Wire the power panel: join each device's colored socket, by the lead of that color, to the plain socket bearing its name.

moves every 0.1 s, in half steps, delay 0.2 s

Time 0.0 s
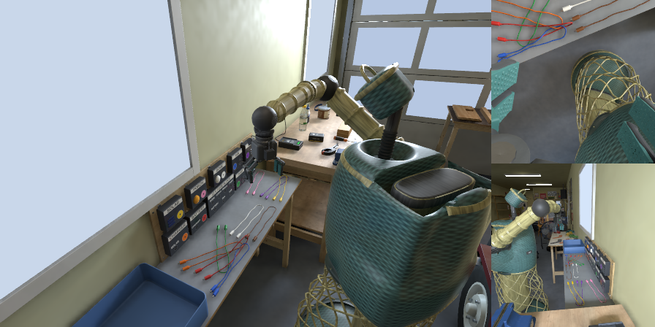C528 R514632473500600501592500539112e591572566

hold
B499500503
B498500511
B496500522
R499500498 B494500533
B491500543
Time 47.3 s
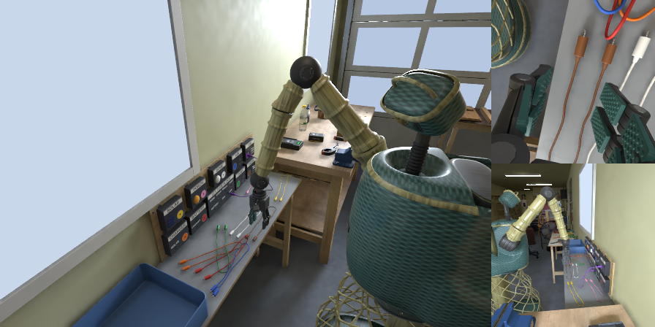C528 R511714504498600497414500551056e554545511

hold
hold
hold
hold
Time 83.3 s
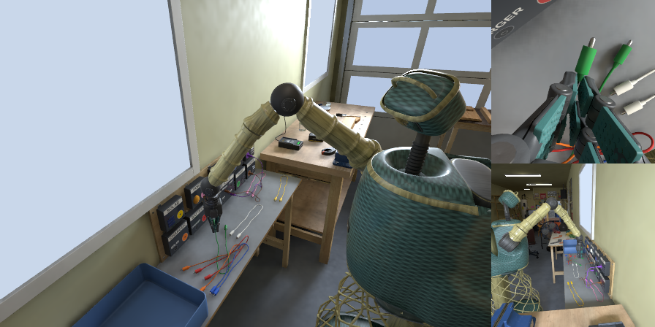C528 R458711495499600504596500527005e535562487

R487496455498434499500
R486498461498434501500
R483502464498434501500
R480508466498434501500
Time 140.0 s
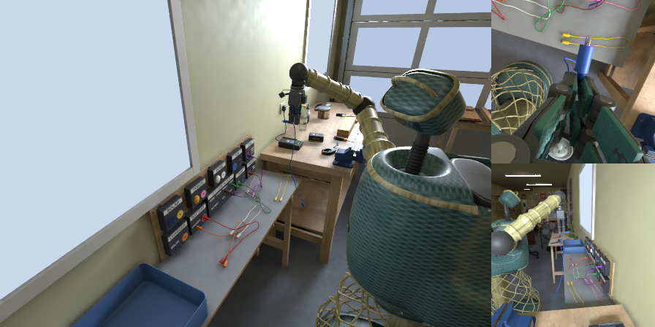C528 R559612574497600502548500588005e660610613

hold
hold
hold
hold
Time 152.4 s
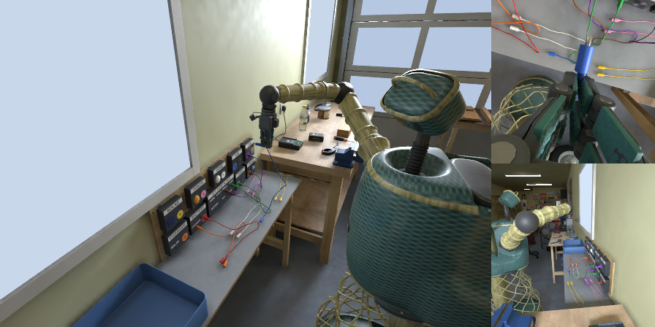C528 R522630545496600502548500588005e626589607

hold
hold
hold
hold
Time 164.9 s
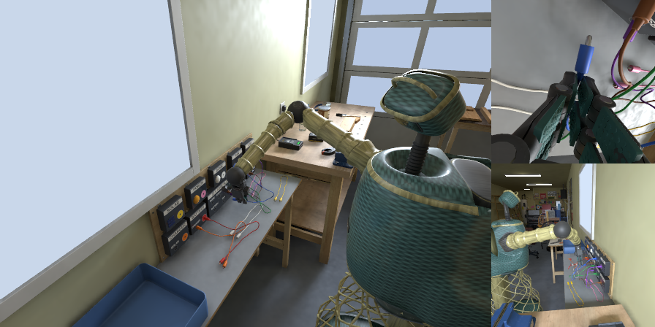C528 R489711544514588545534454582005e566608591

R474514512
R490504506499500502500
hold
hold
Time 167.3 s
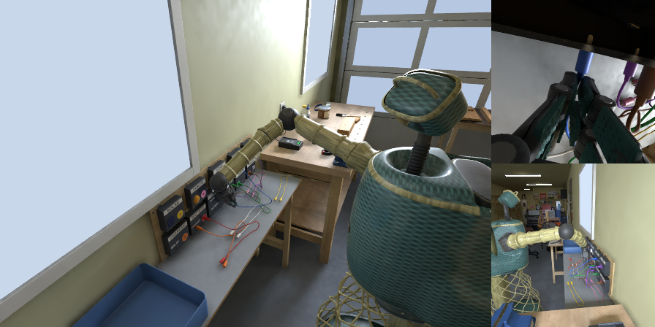C528 R476718548520586546548450572005e553614582

hold
R478502513
R475502514504496507500
hold
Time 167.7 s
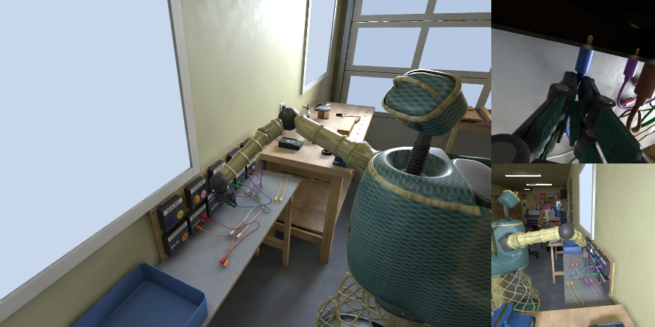C528 R476718548520586546549450572005e553614582

hold
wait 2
R475502514
R473502515502498507500
hold
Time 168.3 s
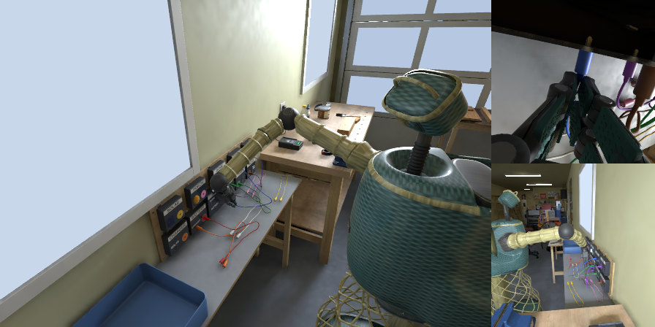C528 R476718548519586547549450572005e553614582

hold
hold
R475502514
R473504515504496507500
hold
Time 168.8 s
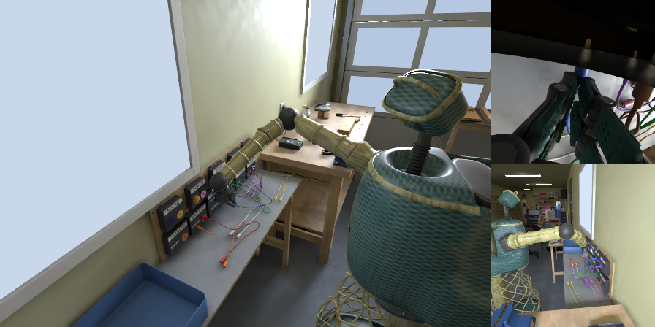C528 R475718549519586547549450571006e552614581

hold
R486500506501498504500
R496500499501498502500e503500503
R499500498
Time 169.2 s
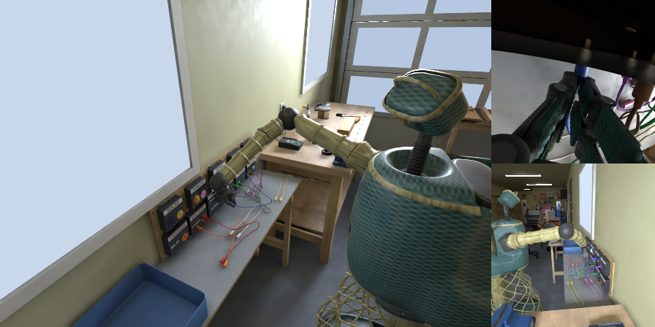C528 R475718549519586548549450571006e552614581

R499498498500500500500
hold
hold
hold
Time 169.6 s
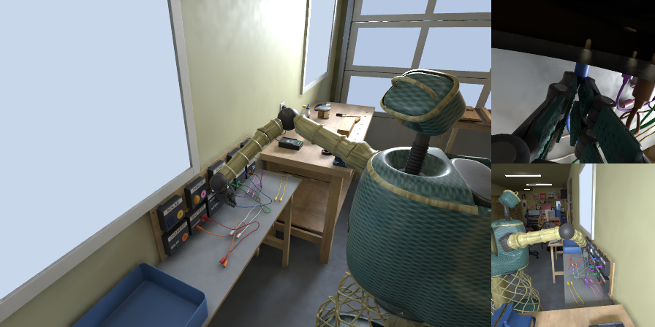C528 R475718549519586548549450571006e553614582

R499500498500500500518
hold
hold
R500500500
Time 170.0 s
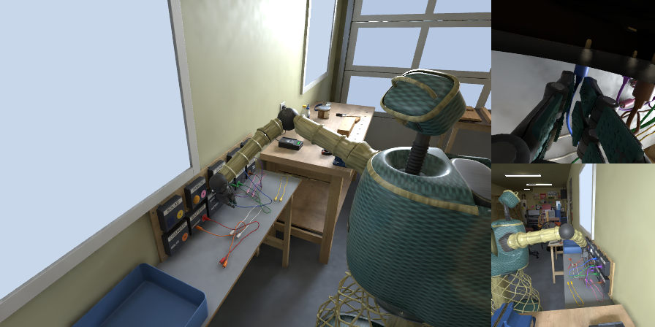C528 R475718548519586548549450571020e553614581

hold
hold
hold
R504502501499490498497
R507504504495482495500
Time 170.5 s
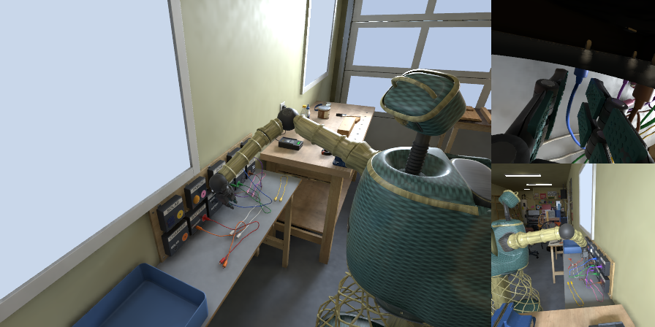C528 R475718549519586548549450571024e552614581

R508502502
R504500501499496498500
hold
hold
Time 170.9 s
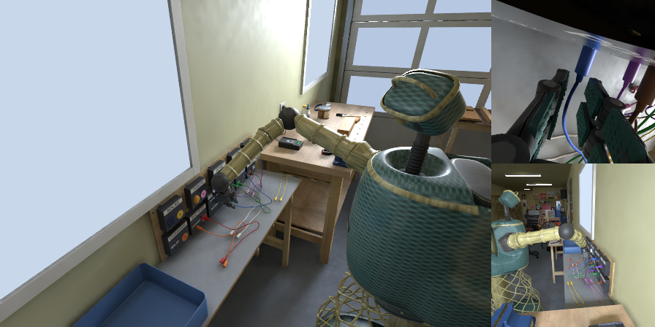C528 R476718549517586547542450576021e554613582

R501498498500500500479
hold
hold
hold
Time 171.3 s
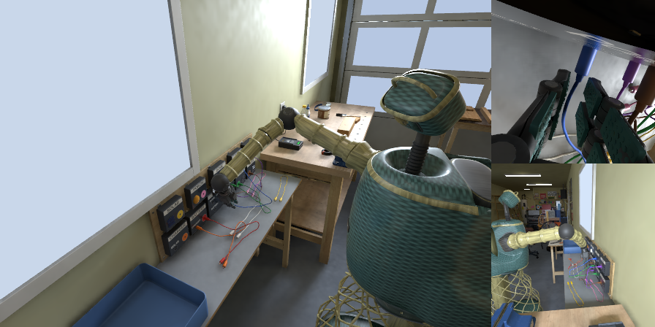C528 R476718549518586547542450576012e554613582

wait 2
R496498501501500502500
R493498504
R488496505503500505500
R486498506
R486498506503498505500
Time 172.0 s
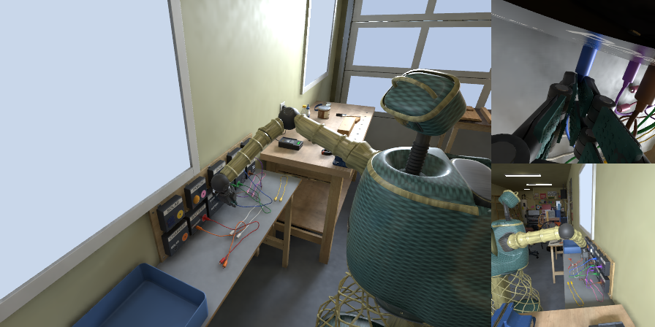C528 R476718549518586547542450576005e554613582

hold
hold
R483496508
R481496509502498507500
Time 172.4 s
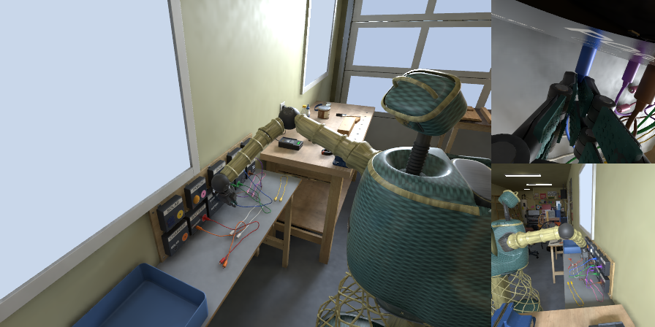C528 R476718549517586548542450575005e554613582

Re501504502
hold
hold
R489498503501500502500
R498498499
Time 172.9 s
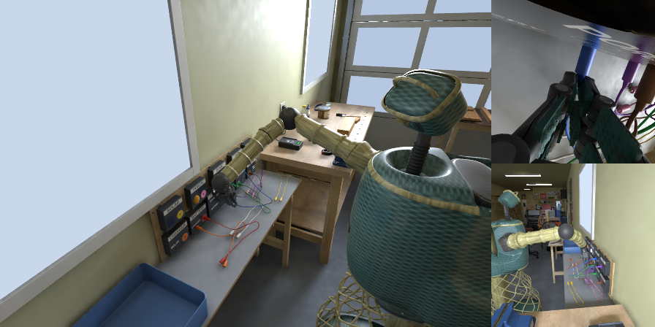C528 R476718549516586548543450575005e554614583

R499500498
R499498498500498500500
hold
hold
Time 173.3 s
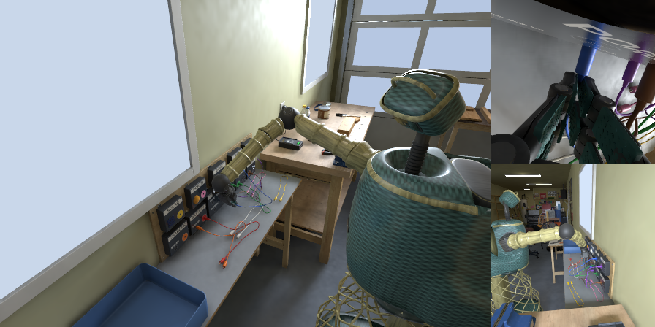C528 R476719549516586549543450575005e554613583

R501498498498498499500
R501498496497498497500
hold
hold
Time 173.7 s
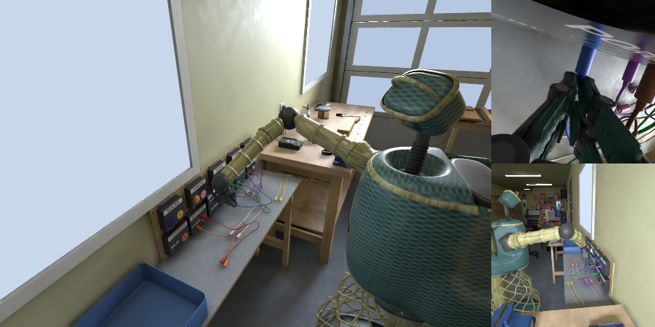C528 R476718549516586548543450575005e554613583

hold
R501500498501500498518
R499500498
R498498499500500500500
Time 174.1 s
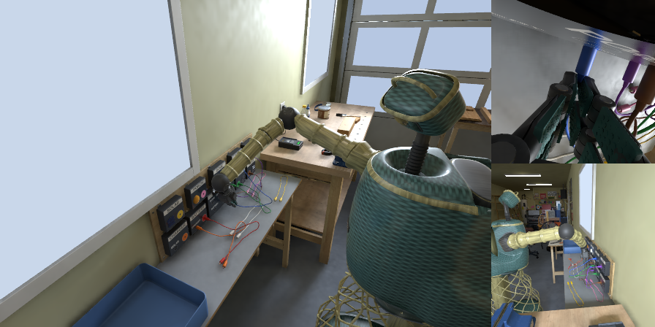C528 R476718549517586547542450576005e554613583

R498498499
hold
hold
hold
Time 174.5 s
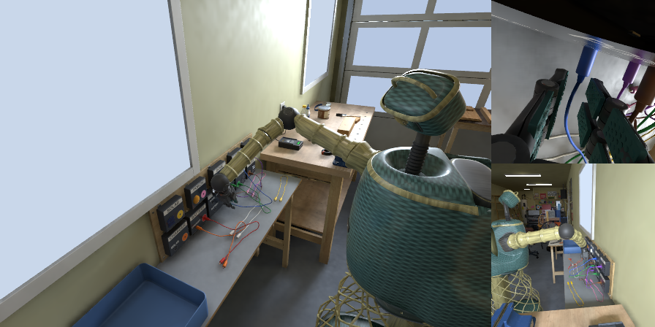C528 R476718549517586547542450576024e554613582

hold
R505492489
R509482475500498500500
R513472452498488501500e502486499
R515466430493476502532e506480500
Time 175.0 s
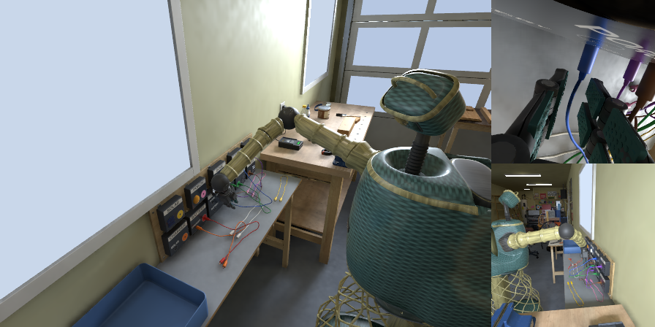C528 R477717547517586547542450576024e554613582

R516472411489464503500e503480497
R513478400487454503500e500484494
R509486399485448502500e499490496
R505490400483442502500e497494495
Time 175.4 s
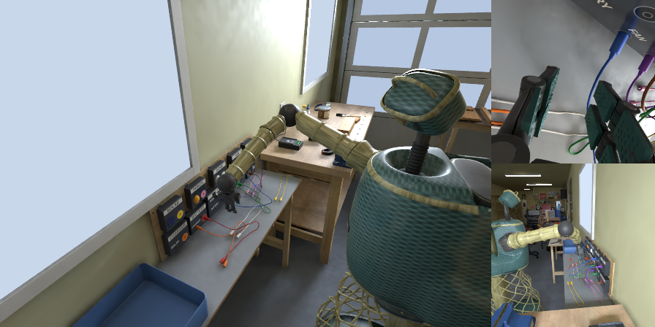C528 R480711532506589545526455586054e554609581

R502492403480438499500e497500497
R497494404480434497500e496506499
R494498403479432494500e491510495
R490500402479432492500e484514489
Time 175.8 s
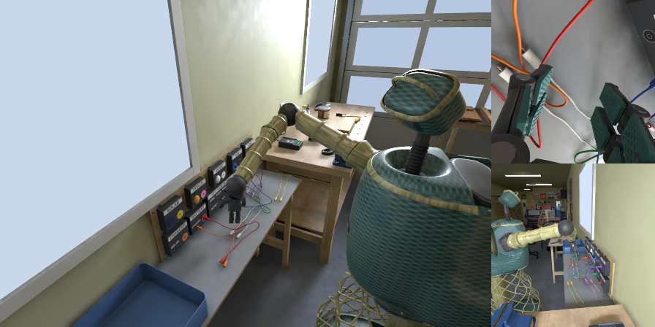C528 R481709510489594532486467593056e553607580

R484500400482432491500e476518483
R480502399482434489500e468522474
R477502396485436486500e455526461
R475504394487438486500e447530450
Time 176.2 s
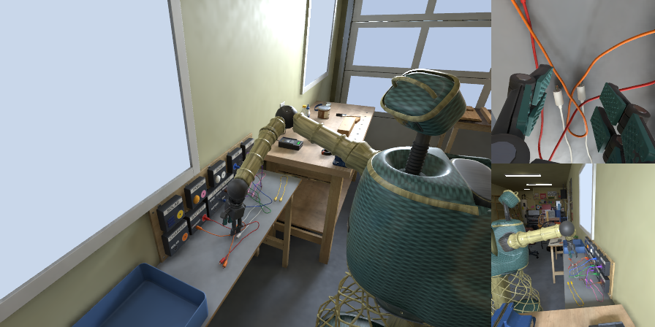C528 R478709489484598512440480578056e550609577

R475508387489442487500e440530438
R478510386491448487500e439528429
R481516395493456488500e442534430
R485522413496468493500e451536437
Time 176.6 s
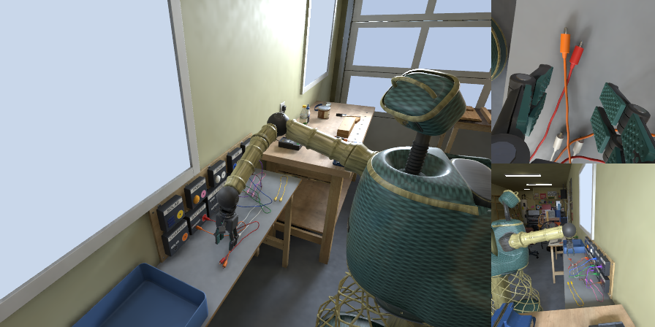C528 R473710466492600499411494545056e538615567

R490526445497482495500e469524456
R497524472499492498500e484516477
R498514491
hold
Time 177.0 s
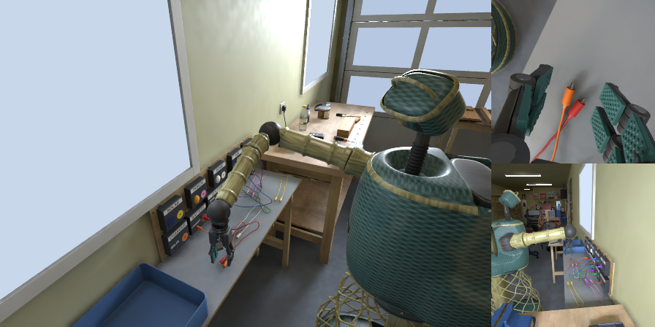C528 R470715450499600496403501526056e528621553

hold
hold
R500516500499502502465
R500532500499504502500
R501540498500504500500e495522496
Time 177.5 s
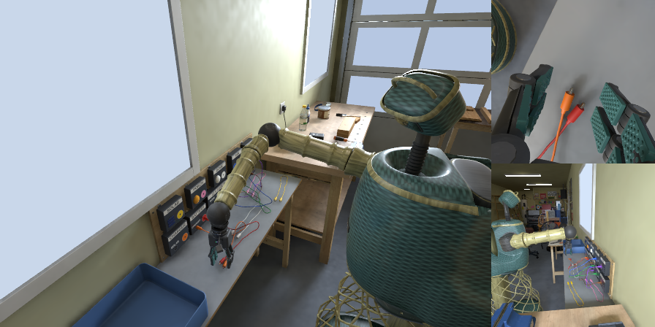C528 R470716450499600496403500525056e527622552

R499538498500504500500e495524496
R501532498e495522496
R500522500
R500514500
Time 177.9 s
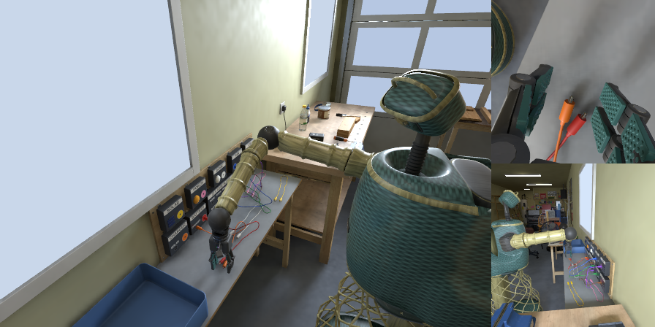C528 R470724449499600495404500528056e526626551

R500512500
hold
hold
R500502500500500500479
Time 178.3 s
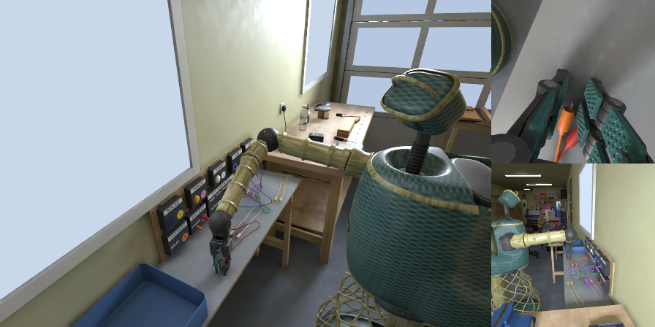C528 R470728449498600495404500528021e526628551

hold
hold
hold
hold
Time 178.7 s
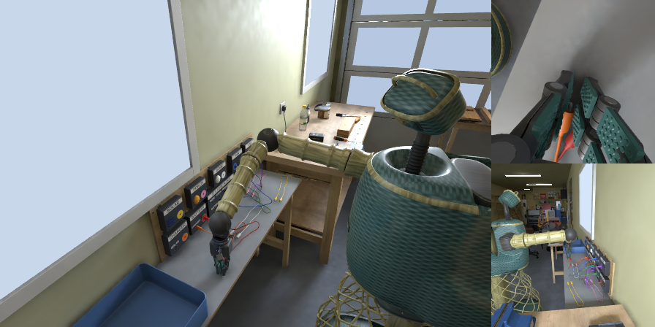C528 R470728449498600495404499528012e525628551

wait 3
R500492500
R500480500
R497458497500502500500e504478501
R494446490500504500500e501478496
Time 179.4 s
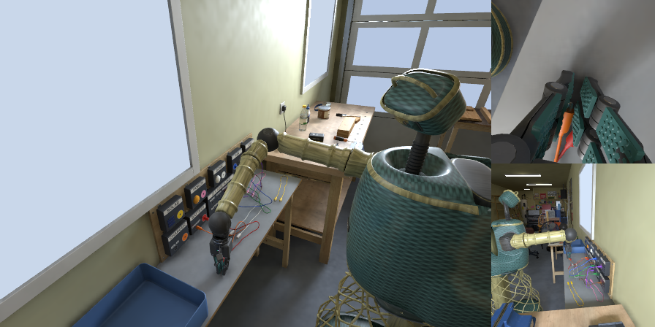C528 R470727449498600495404500528012e526628551

R480454467501508498500e488482474
R465474447501510498500e473494447
R455498431500514500500e465506430
R456514434499514502500e467514431
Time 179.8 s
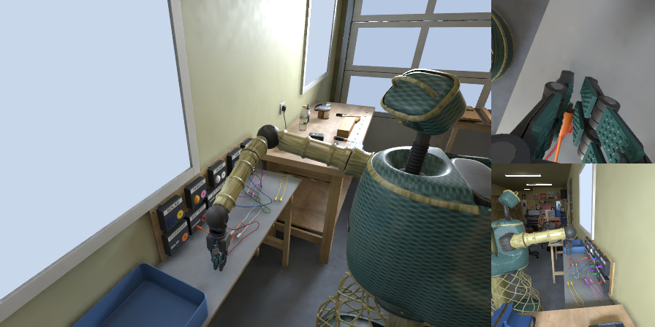C528 R467717445499600495405500532012e525624549

R468534452499512502500e474526445
R481546472499508502500e482534466
R491542487
R497528495500502500514
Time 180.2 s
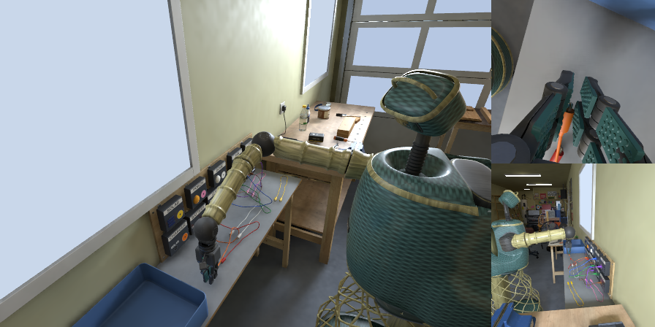C528 R459722433498600496409500541012e518627535

R502512501500500500500
R502504501
hold
hold
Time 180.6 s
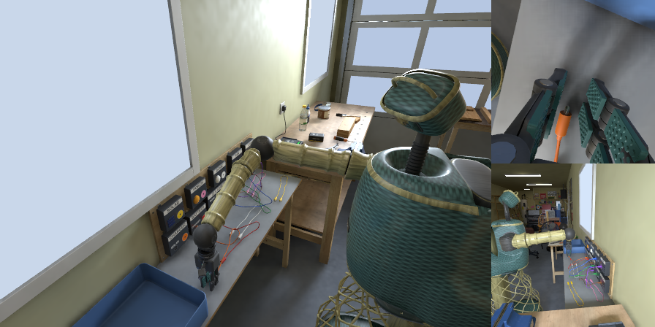C528 R458727432498600496409500542026e517630533

hold
R511498522
R521498543e517490542
R526498555e522496554
R526500555e523496552
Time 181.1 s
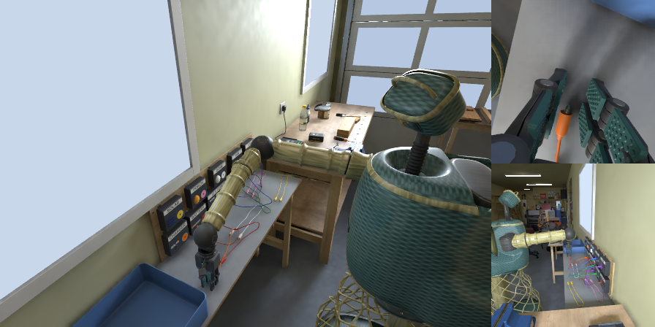C528 R459727434498600496409500542026e518630534

R525502553e524490548
R524502548500500500489e523490544
R516504531e513500527
R505506512e504506509
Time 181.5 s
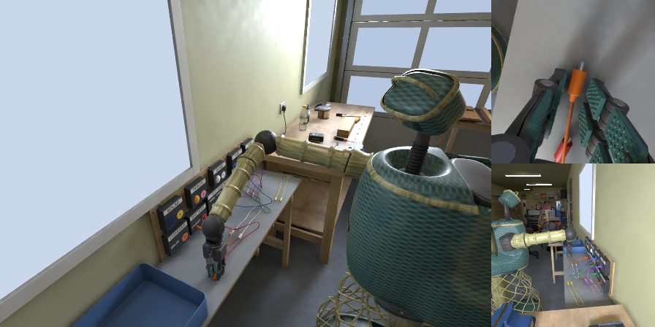C528 R465727445498600495409500542026e523628545

hold
hold
R501504498500500500485
hold
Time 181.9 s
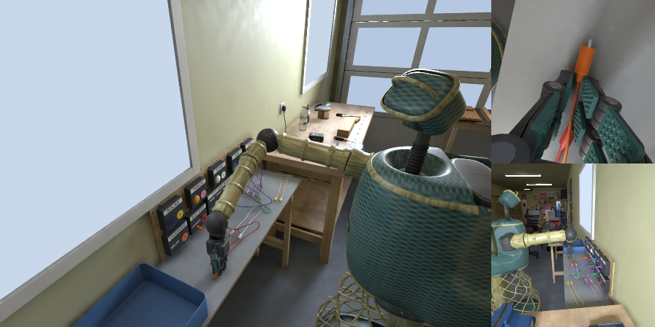C528 R467728449498600495409500542015e525628549

hold
hold
hold
hold
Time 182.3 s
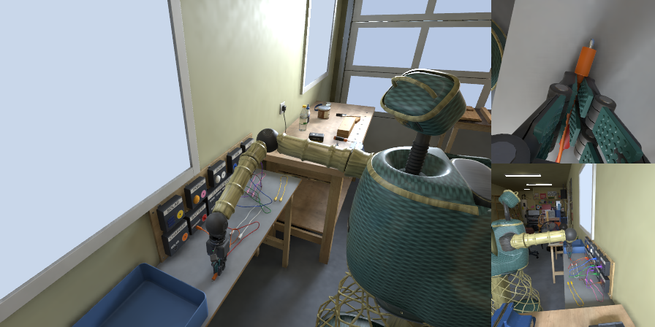C528 R467728449498600496409500542005e525628549

R500490500
R499474502500502500500
R498450506500510500500e508472508
R499432510500522500500e513464514
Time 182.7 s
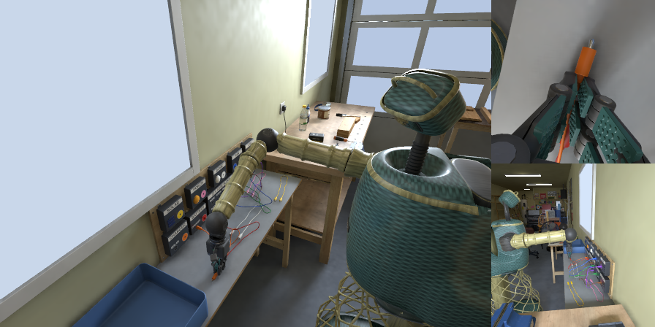C528 R467727449498600496409500542005e525628549

R497430518500540500500e516458517
R493442525500554500500e518458517
R488458530500560500500e517464515
R485472531500560500500e515474514
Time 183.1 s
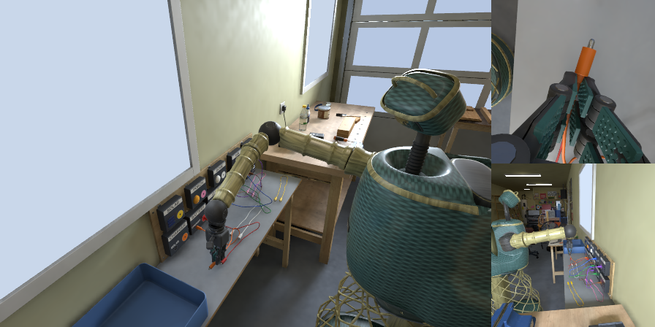C528 R466713452496600496421499561005e527620552

R483484531500560500500e509486511
R480492528500560500500
R477496525500560500500
R475498524500560500500e502488499
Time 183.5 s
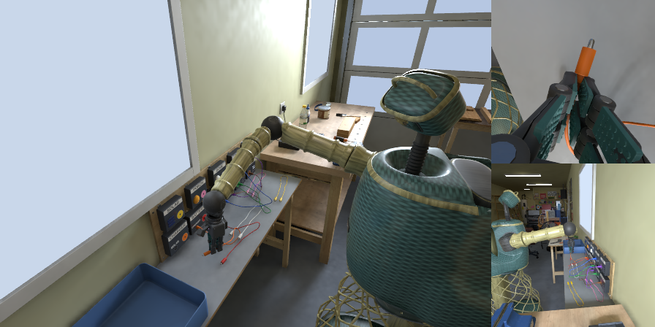C528 R463708459495600498455500589005e530615555

R472502526500560500500e499500498
R467506528501560502500e497500495
R461510529501560502500e496498493
R456512531501558502500e492502490
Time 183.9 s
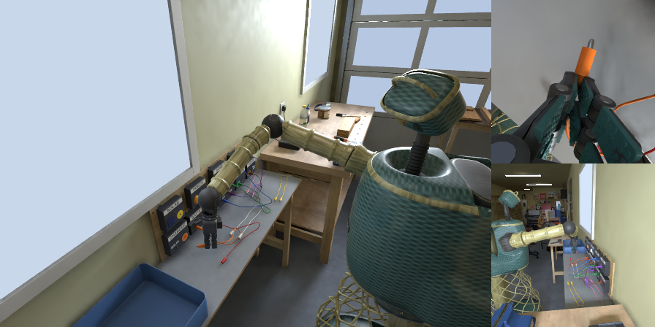C528 R457708465494600500499500600005e531613555

R452518532500554500500e489510487
R450520532500544500500e489514487
R458516524501526502500e491514489
R473510513501508502500e495508495
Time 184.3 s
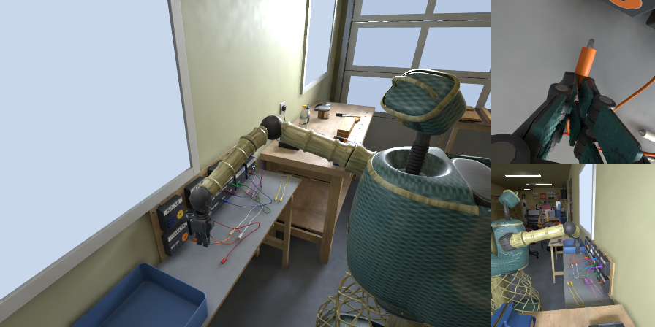C528 R447711472494600503539500592005e529613553

R490504506
hold
hold
hold
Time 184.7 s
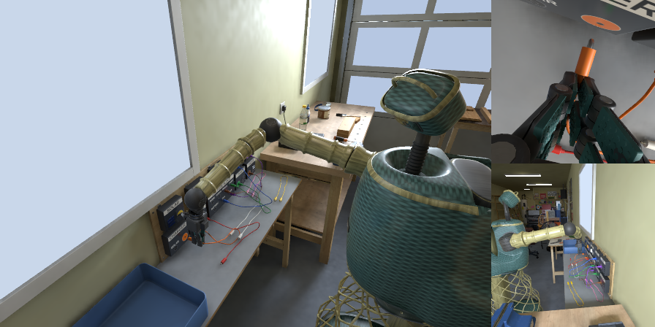C528 R442713475493600504546500589005e528616551

R498500501500502500500
R493502502499502498500
R493504504
R493504502
R493500504
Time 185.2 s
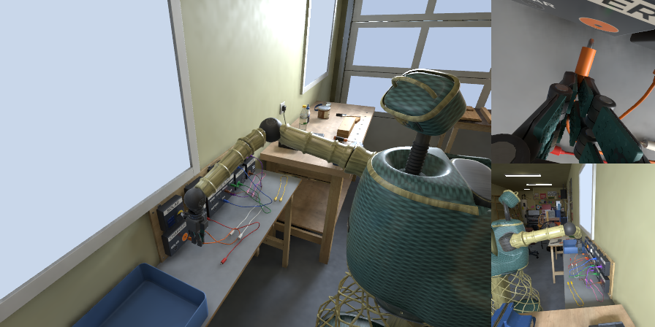C528 R442713475494600503546500589005e528616551

R490498506
R488500507
R488502505
R488500505
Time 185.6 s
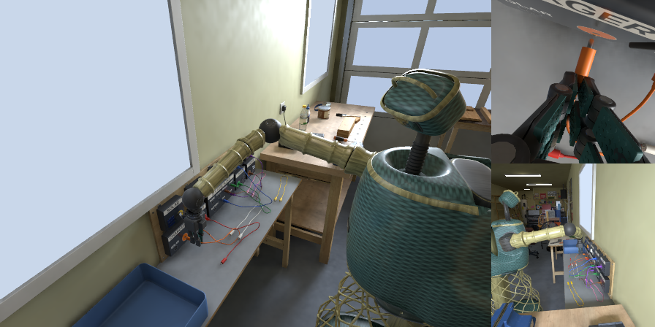C528 R440714476494600503546500589005e527617550

R488498507
R488498507501500504500
R486500506503500505500
R483498508502500507500
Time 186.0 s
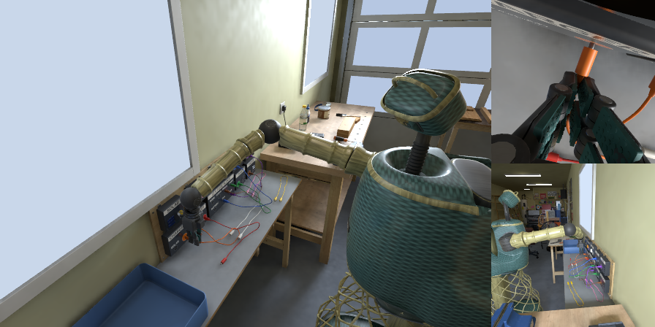C528 R438714477495600503546500589005e527617550

R483498510502500507500e499504502
R487498509503500505500
hold
hold
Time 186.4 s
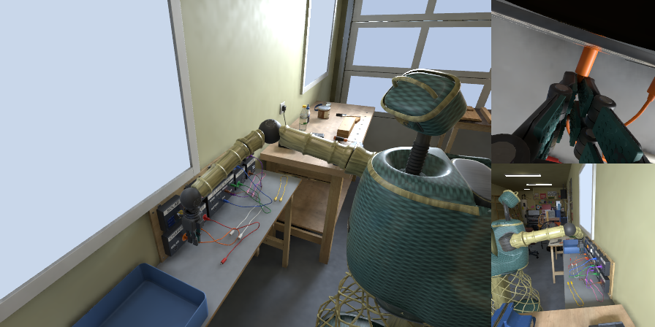C528 R437714477493600504547500588005e527617550

R494498500499500502500
R501498496500500500500
hold
R503498497499500498510
R501498498
